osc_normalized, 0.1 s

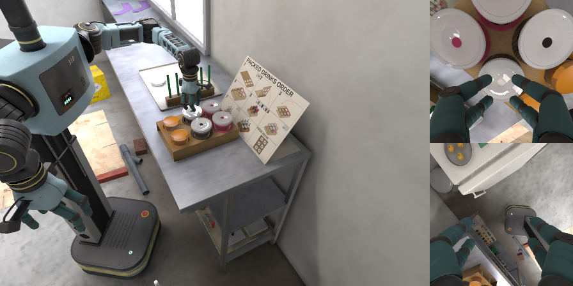R 308 -413 1188, 0 0 -100, -100 -9 0, 84, tips 18 -50 132, 19 50 131, -19 50 131, -19 -50 131. L 451 247 1027, 0 0 -100, -18 -98 0, 27, tips 19 22 130, 19 -21 130, -19 -21 130, -19 21 130. Base. Camera 673 -648 1698, -9 71 -70, 99 14 1

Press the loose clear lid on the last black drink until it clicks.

[0.000, 0.000, 0.000, 0.000, 0.000, 0.000, -0.50, 0.000, 0.000, 0.000, 0.000, 0.000, 0.000, 0.000, 0.000, 0.000, 0.000, 0.000, 0.000, 0.007, -0.005, -0.031, 0.000, 0.000, 0.000, 0.40, 0.000, 0.000, 0.000, 0.000, 0.000, 0.000, 0.000, 0.000, 0.000, 0.000, 0.000, 0.000, 0.000, 0.000, 0.000]
